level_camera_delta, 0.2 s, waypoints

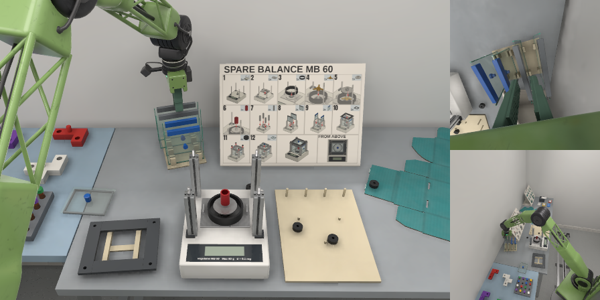R -147 667 1003, 0 100 0, -25 0 97, 22. Base. Camera 814, -1 64 77, 100 1 0

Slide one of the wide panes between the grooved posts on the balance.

R499520499
